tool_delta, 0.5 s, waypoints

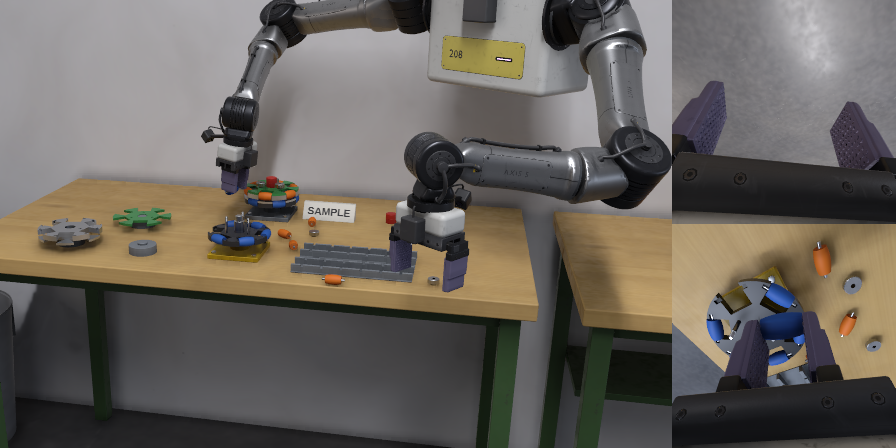R -231 497 1828, -11 99 6, 45 -1 89, 33. L 147 435 1122, 0 100 0, 67 0 -74, 94. Base. Camera 645, 1 31 95, 100 -2 0

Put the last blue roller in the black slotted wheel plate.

R503437560503487468489 L500500500 B500500500
